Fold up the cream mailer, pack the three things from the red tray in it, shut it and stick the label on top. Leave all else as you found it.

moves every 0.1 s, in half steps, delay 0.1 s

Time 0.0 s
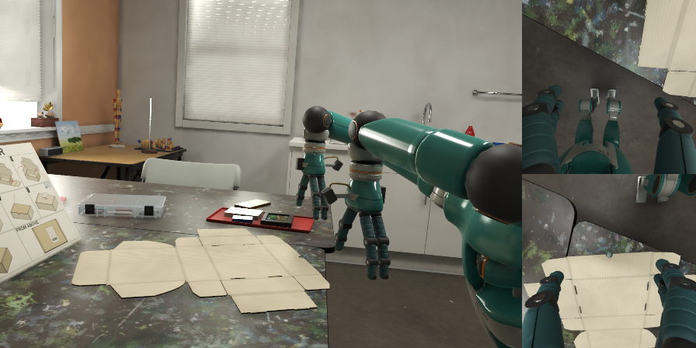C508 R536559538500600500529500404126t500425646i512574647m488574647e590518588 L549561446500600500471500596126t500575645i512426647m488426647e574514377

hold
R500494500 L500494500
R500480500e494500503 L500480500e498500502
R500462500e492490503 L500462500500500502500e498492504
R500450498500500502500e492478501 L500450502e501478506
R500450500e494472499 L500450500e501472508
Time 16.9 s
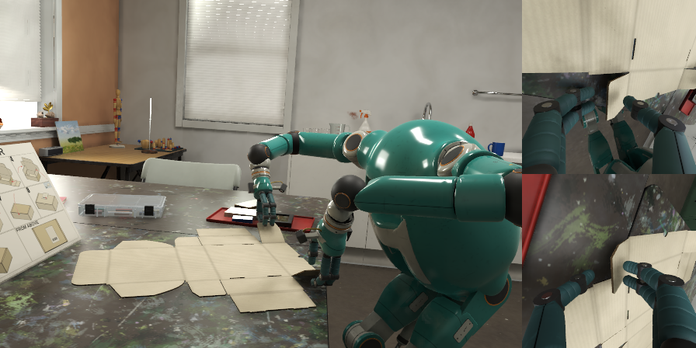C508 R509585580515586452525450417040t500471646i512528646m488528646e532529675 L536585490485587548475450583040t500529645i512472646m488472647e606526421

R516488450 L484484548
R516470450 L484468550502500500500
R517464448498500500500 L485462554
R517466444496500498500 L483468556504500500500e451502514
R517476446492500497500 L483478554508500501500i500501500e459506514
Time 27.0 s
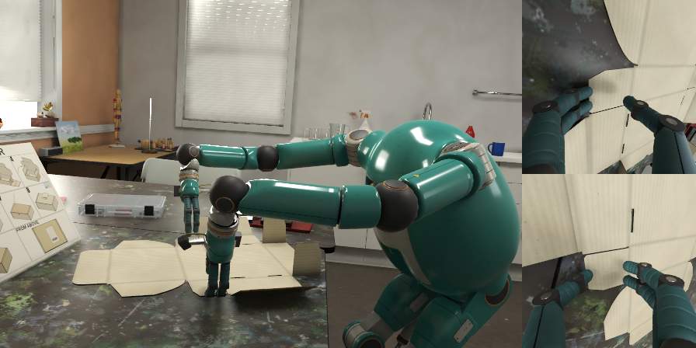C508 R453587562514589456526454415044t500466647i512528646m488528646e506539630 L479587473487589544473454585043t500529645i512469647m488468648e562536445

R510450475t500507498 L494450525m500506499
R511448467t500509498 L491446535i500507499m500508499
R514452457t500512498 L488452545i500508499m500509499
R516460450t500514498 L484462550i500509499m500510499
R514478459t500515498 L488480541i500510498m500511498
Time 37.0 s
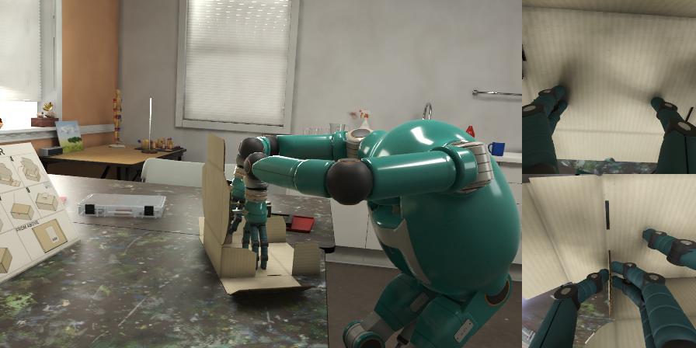C508 R480582556477597491529499404000t500494645i512509647m488508646e506531634 L499591526500600499471501596121t500570645i512431647m488431647e546530468

Lt500495502
Rt500508496i500493497m500495498 Li500510503
R502504500t500500501i500500501m500499500
R512498505504500496500t500498500i500502500m500501500
R533492511507502493500t500497500i500503500m500503500 Li500510502m500512503
R554486519509502491500t500497499i500504499m500504500e499480506
R573484528511502489500t500491500i500508500m500508500e501480510 Lt500494501m500513503
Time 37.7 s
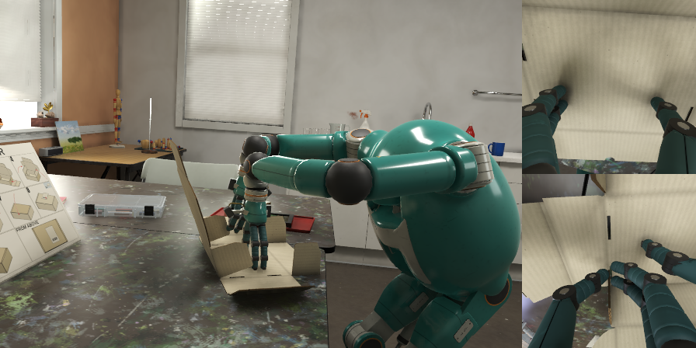C508 R488580558480598496529501404004t500490646i512512647m488511646e506529635 L499591526500600499471501596121t500570646i512432647m488432647e546531468

R587488532509502493500t500487500i500511500m500512500
R595498532502502502500i500508500m500509500
R599506533499500508500t500493500
R601506531497500510500 Lm500513503
R578504523499500506500
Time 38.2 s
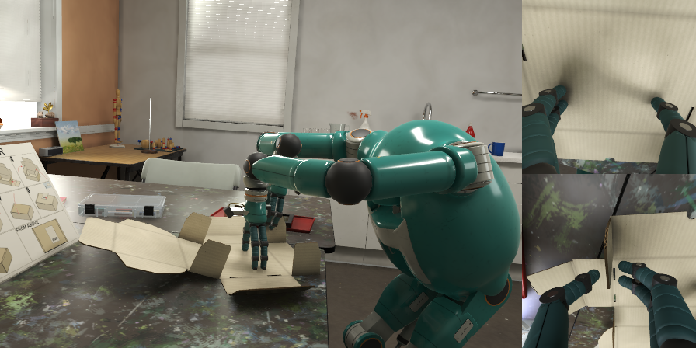C508 R514579567477597498528505404027t500477646i512522647m488521646e508529640 L499591526500600499471501596121t500570645i512432647m488431647e546531468

R535504511 Lt500493502
hold
R496502498500500498500
hold
Rt500506500i500495500m500496501 Lt500493503
Lm500514503
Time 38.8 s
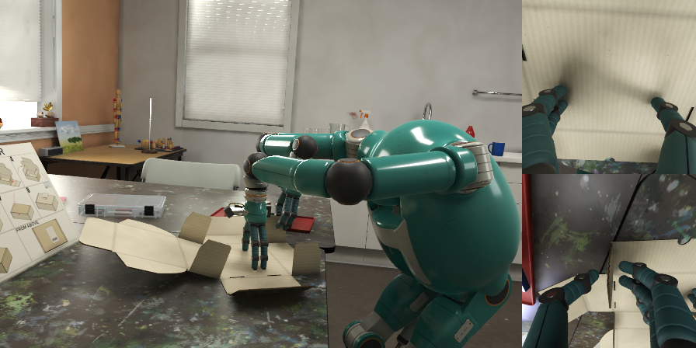C508 R519579568476597498528505404027t500477646i512522647m488521646e508529640 L499591526500600499471501596121t500570645i512432647m488431647e546531468

R498502500t500506500i500495500m500495500 Lt500492503
Rt500506500i500494500m500494500 Li500509503
Rt500506500i500494500m500494500
Rt500506500i500494500m500494500 Lt500492502
Rt500506500i500494500m500494500
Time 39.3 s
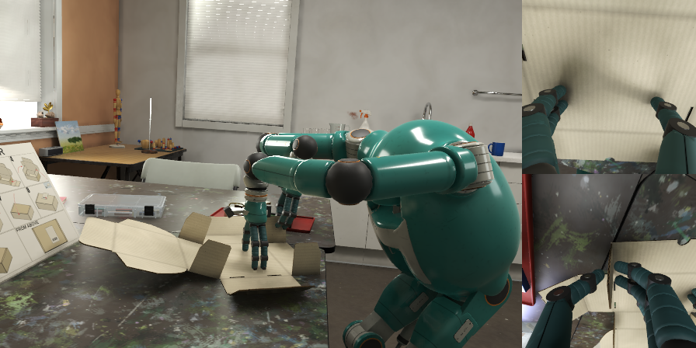C508 R519579569476597498528505404009t500487646i512513647m488514647e508529640 L499591526499600499471501596120t500569646i512432647m488432646e546531468

Rt500506500i500494500m500494500
Rt500505500i500494500m500494500 Li500509502
Rt500502499i500498499m500498499
Rt500507496i500494497m500495497
Rt500513493i500490495m500491495 Lt500492502
Rt500516491i500487494m500488494
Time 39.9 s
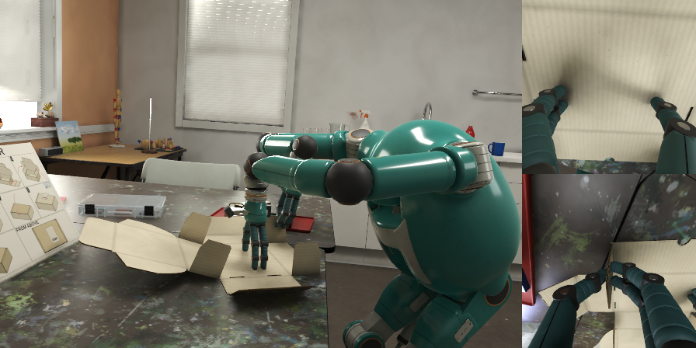C508 R519579569476597498528505404000t500492645i512508647m488508646e508529640 L499591526500600499471501596120t500569646i512432646m488432646e546531468

Lm500514503
R492496497500500498500
R481488492501500494500
R469480489501500488500
R461478485501500486500
R452482484501500484500
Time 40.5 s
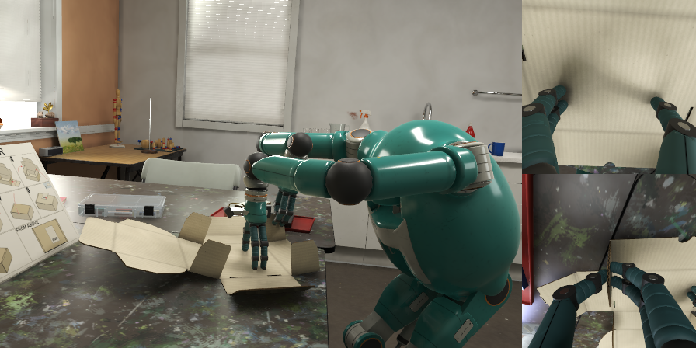C508 R515577567483598498528503404000t500493645i512508646m488508646e508527640 L499591526499600499470501596120t500570645i512432646m488432646e546531468

R448486483501498484500 Lt500491502
R446492481501498484500
R444500481501500484500
R444510483501500486500 Lm500513504
R446518483503500486500e494506478 Li500508503
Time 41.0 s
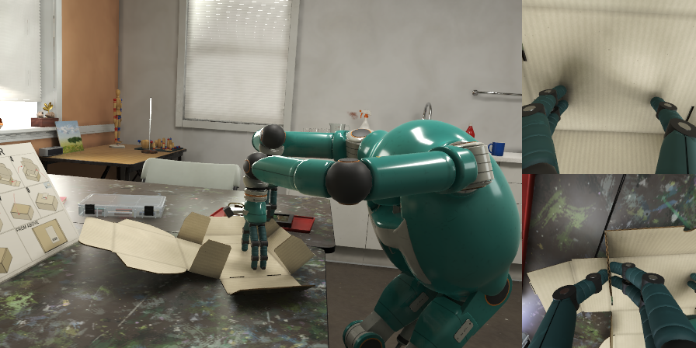C508 R504574563499600499529499404000t500493645i512507646m488508647e507528637 L499591526499600499470501595120t500569645i512432647m488432646e546531468

R450526484505500486500e494508474
R455532486505500486500
R461536489505500490500m500486494
R469538493505500491500 Li500508502
R479536494
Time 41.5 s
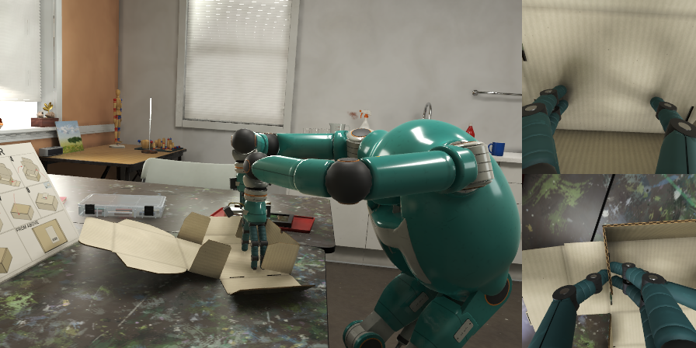C508 R493579560512599502529498404000t500494644i512507646m488509647e505530629 L499591526499600499470501595119t500569645i512432647m488432647e545530468

R488536497502500498500
R494530499 Li500507502m500513503
hold
R498522502
Li500507501
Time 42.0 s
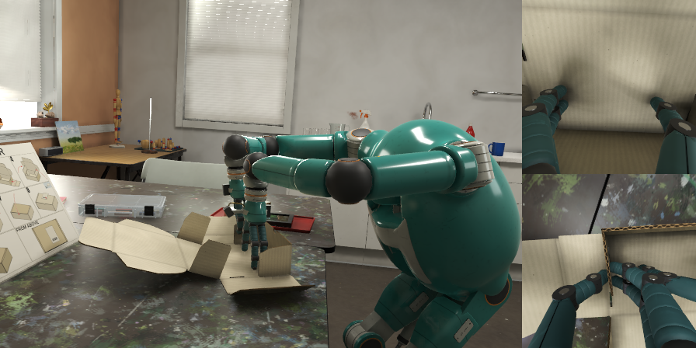C508 R491582559514599502529498404000t500494644i512507646m488509647e505531628 L499591526499600499470501595119t500569645i512433647m488432647e545530468

hold
L504508496t500489500i500509500m500511500
L501464492t500487500i500512500m500512500
L494420478502500502500i500511500m500511500
L486390459501498506500t500494500i500511500m500510500
L478396434499498508500t500496500i500511500m500511500
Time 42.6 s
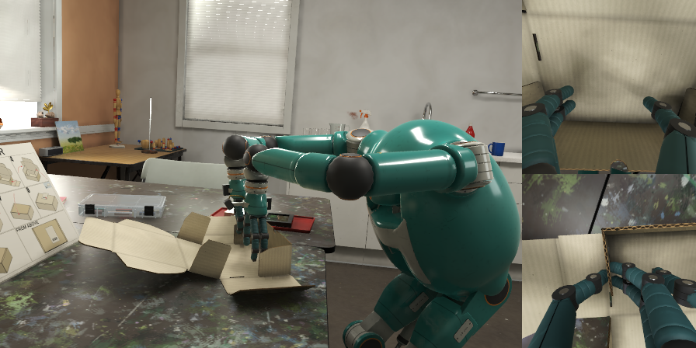C508 R491582559514599502529498404000t500494644i512507646m488509647e505531628 L499580523499600499470500595094t500557646i512445647m488445647e547523464

L464412413499500508500t500495500i500511500m500510500
L451438400499500506500t500494500i500511500m500511500
L440468395498500502500t500492500i500511500m500511500
L439494405t500491500i500512500m500511500
L449514424498500500500t500491500i500512500m500512500
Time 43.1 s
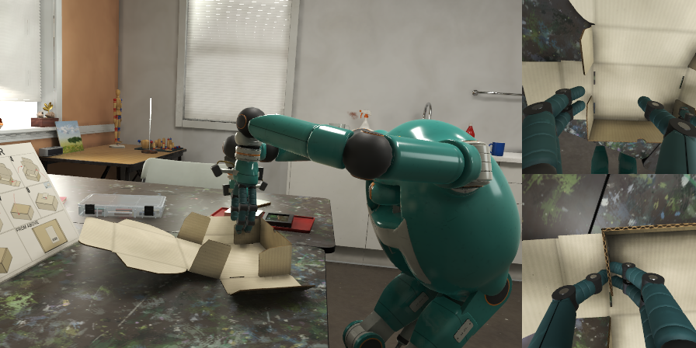C508 R491582559514599502529498404000t500494644i512507646m488509647e505531628 L487562499494600499470500595069t500548646i512461647m488461647e551515457

L465538451t500491500i500512500m500512500
L480564476t500490500i500513500m500513500
L487580493t500488500i500513500m500513500
L492584499t500488500i500508500m500512500
L494564501t500488499i500506499m500507499
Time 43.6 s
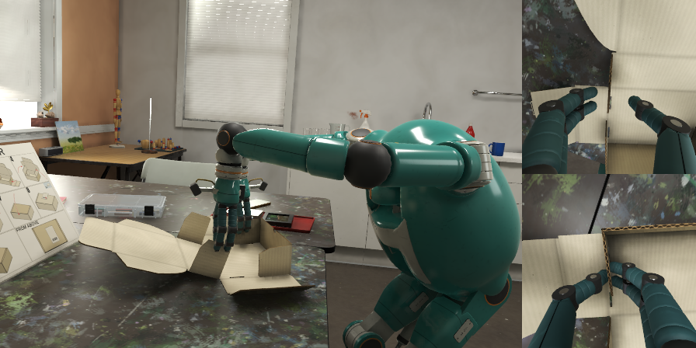C508 R491582559514599502529498404000t500494644i512507646m488509647e505531628 L481576490494600498470500595036t500533646i512480647m488479647e551523458

L496532500t500487499i500504499m500505499
Lt500496499i500502499
L498502498t500492497i500509497m500509497
L498502498t500498500i500501500m500501500
Lt500498501i500500501m500499501
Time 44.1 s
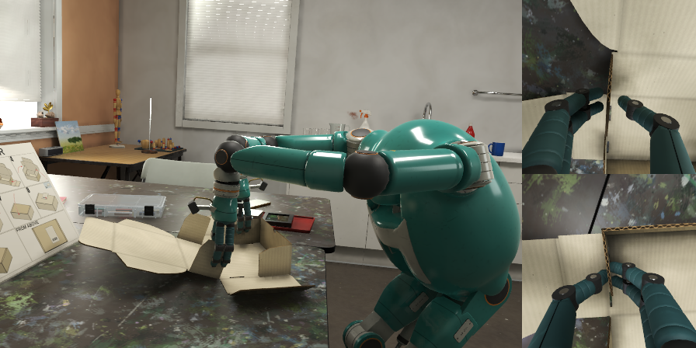C508 R491582559514599502529498404000t500494644i512507646m488509647e505531628 L480582489494600498470500595014t500519644i512487645m488488645e551525458

Lt500499502
L496502498t500499501
L496504498t500492498i500506498m500506498
Lt500498500i500499500m500499500
Li500499500
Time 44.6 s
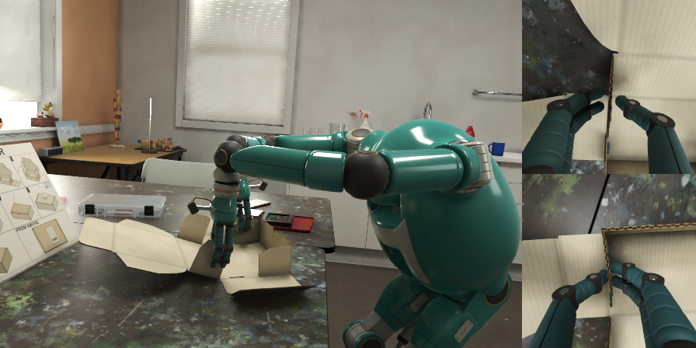C508 R491582559514599502529498404000t500494644i512507646m488509647e505531628 L480582489494600498470500595010t500515645i512488646m488488646e551525458

hold
Lt500497500i500503500m500504500
Lt500496500
Lt500496500i500504500m500505500
Lt500496500i500504500m500505500
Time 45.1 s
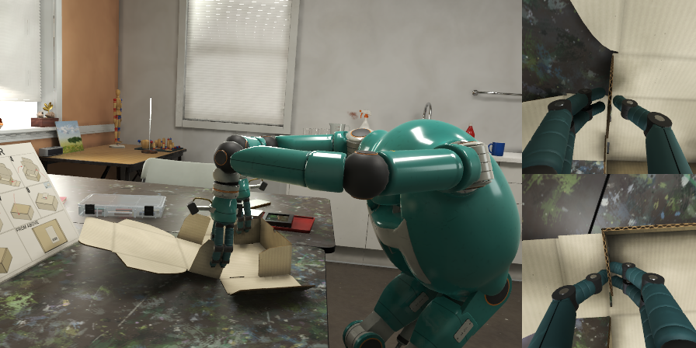C508 R491582559514599502529498404000t500494644i512507646m488509647e505531628 L480582489494600498470500595006t500513645i512488646m488489647e551525458

Lt500496500i500504500m500505500
Lt500496500i500504500m500505500
Lt500501500i500504500m500501499
L498502500t500499500i500500499m500502499
Lt500492496i500504498m500507497
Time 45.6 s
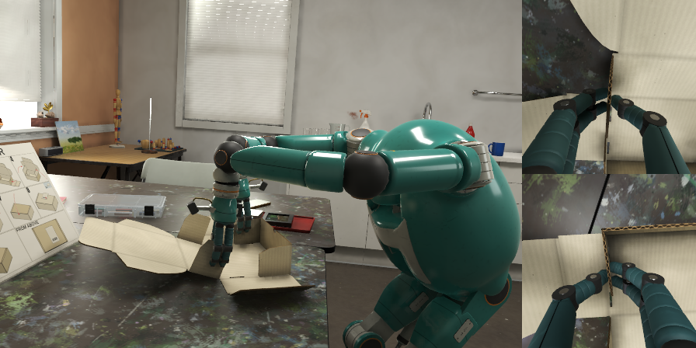C508 R491583559514599502529498404000t500494644i512507646m488509647e505531628 L480582489494600498470500595001t500511646i512493647m488492647e551525458

Lt500484493i500509496m500512495
L500502500500500502500t500481490i500513494m500515493
L508502503497500510500
L519504506494500521500m500516493
L525506508491500529500
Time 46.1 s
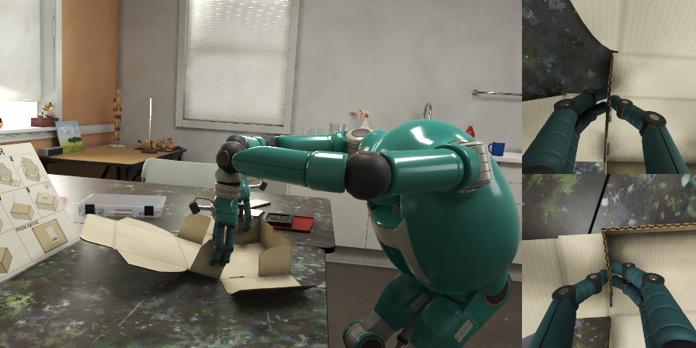C508 R491582559514599502529498404000t500494644i512507646m488509647e505531628 L481582490488599496470500595000t500508645i512493646m488493647e554525453

L529510509491500531500
L531514509491500531500
L531518509491500531500
L531524509489500531500
L531526509491500531500e522516480
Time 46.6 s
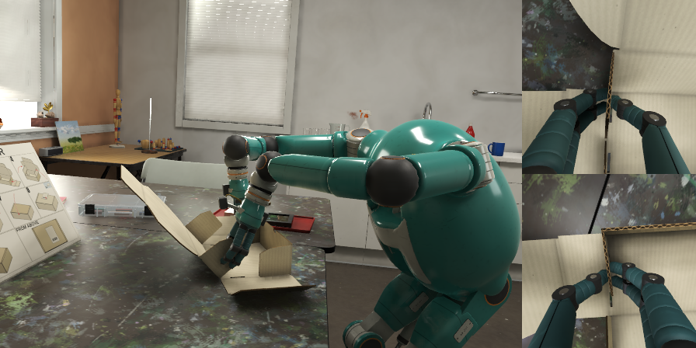C508 R491583559514599502529498404000t500494644i512507646m488509647e505531628 L487583491458590486469500595000t500508645i512494645m488493647e562527443

L527530510491500529500e517518484
L525530508490500527500
L521532506492500523500m500517491
L516534505494500519500
L512534503495500514500
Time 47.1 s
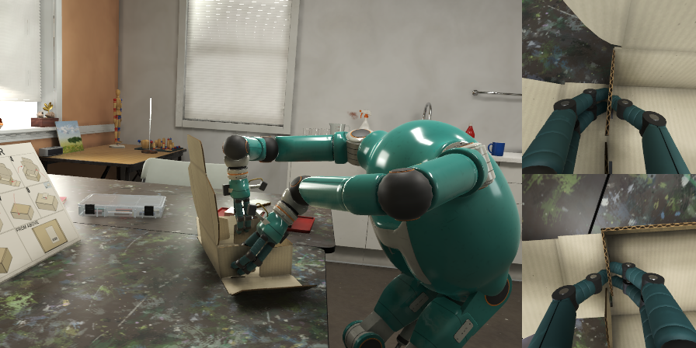C508 R491582559514599502529498404000t500494644i512507646m488509647e505532628 L492588493434573479469500595000t500508645i512494645m488493647e566533441

L508532501495500510500
L504530502498500504500
Li500512495m500516492
hold
hold
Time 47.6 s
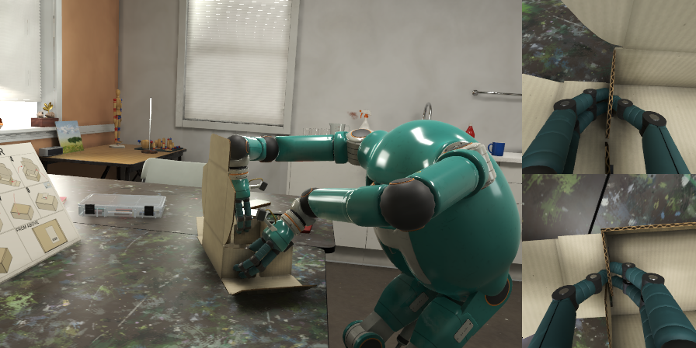C508 R491582559514599502529498404000t500494644i512507646m488509647e505532628 L493589493429567477469499595000t500508645i512494645m488493647e567535440

R498516502t500507497i500494498m500493497
R498512502t500499500i500499500m500499500
R498506502t500499500i500501500m500501500
R498496502500500502500t500498500i500502500m500502500
R492460501499498510500
R486426501496496520500
R482430506494498519500e502456520
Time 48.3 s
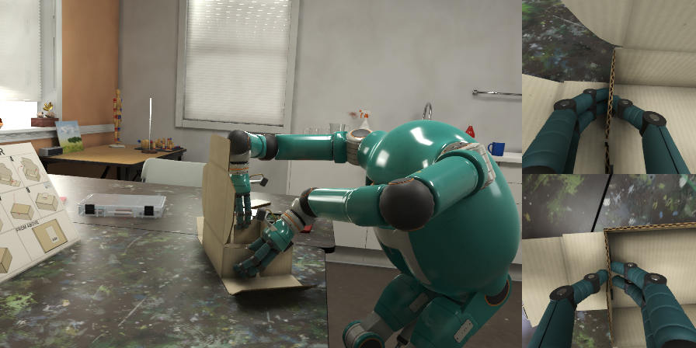C508 R490574559506600501531499405003t500491644i512510646m488512647e505527629 L493589493429567478469499595000t500508645i512494645m488493647e567535440

R480456520491500509500t500499500i500500499m500501500
R461484560478500496500t500498501i500501500
R441506602463500489500t500497501
R431516627455500486500i500502501
R431522629454500484500t500498501
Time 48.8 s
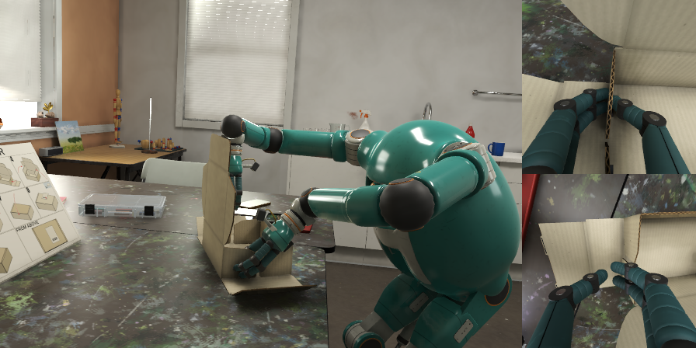C508 R478570578508597476530475408006t500489645i512511646m488512647e514526653 L493589493429567477469499595000t500508645i512494645m488493647e567535440

R438540620459500486500t500498501
R449558607465500487500
R465562579473500490500e523522528
R480558548481500494500
R493556517490500497500
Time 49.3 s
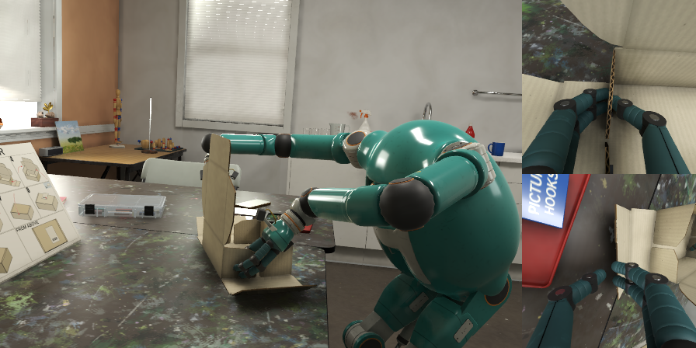C508 R467582602517584448525445420008t500487646i512512647m488512647e523532666 L493589493429567478469499595000t500508645i512494645m488493647e567535440

R500554496492500499500
R505534484494500499500
R506510475492500497500
R507492469486498495500
R509482467479500492500
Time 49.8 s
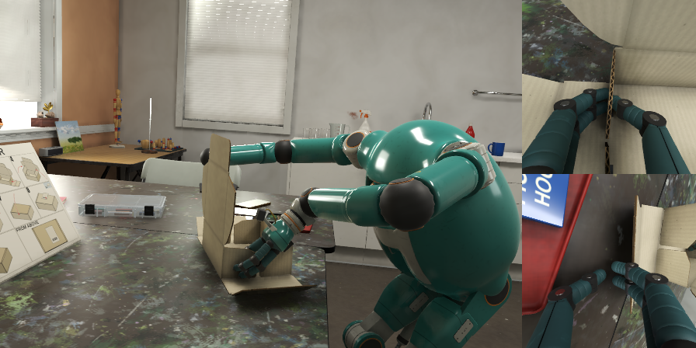C508 R469588598519578440524437426007t500487646i512511646m488511647e524537666 L493589493429567478469499595000t500508645i512494645m488493647e567535441

R513486461479500492500m500501500
R513494461481500492500
R508502473488498495500i500502501m500502500
hold
R499504494
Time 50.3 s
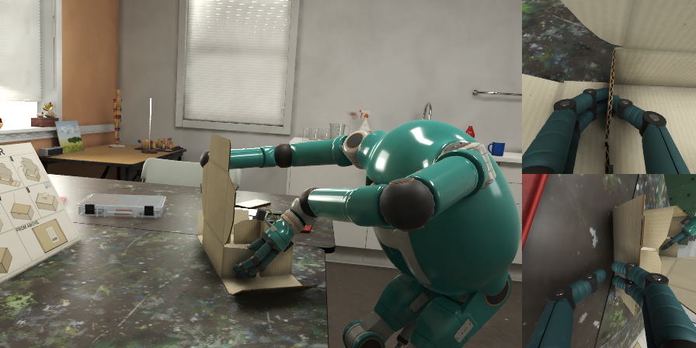C508 R471585592523568430521426436008t500487646i512512647m488512646e524540665 L493589493429567478469499595000t500508645i512494645m488493647e567535440

hold
Ri500499499
R500500496500500498500t500496500i500503499m500505500
R503502484496500496500t500489500i500511500m500513500
R507504469490500497500m500515500
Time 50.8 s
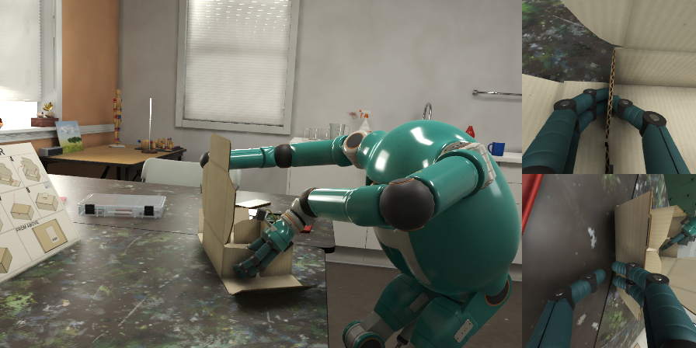C508 R471585590524566429521425437015t500483646i512515646m488516646e524541665 L493589493429567478469499595000t500508645i512494645m488493647e567535440

R513502465488500495500i500508500m500514500
R517496464488500495500e502508500
R519490462486500495500m500506500e504506502
R523484464486500495500 L504528500500500496500
R525476462486500495500m500504502
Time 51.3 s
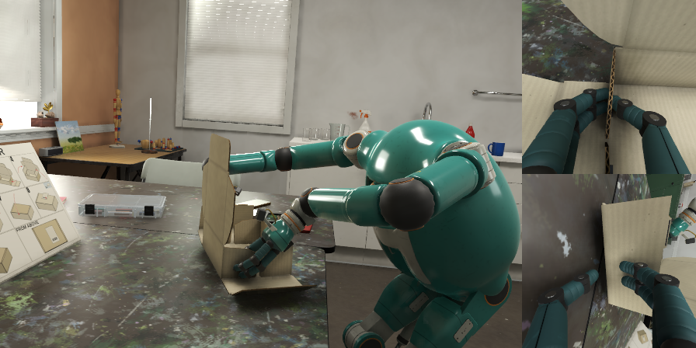C508 R476582581525556421517417447031t500476646i512522646m488526645e525544665 L493589493429567478469499595000t500508645i512494645m488493647e567535440

R526470457488500495500
R528468453492500497500m500502502
R528472451496500496500i500502501m500500501
R524482452500498500500t500501500m500501500 L502528500500500496500
R520490454506498501500t500505499i500498500m500496499e487488489
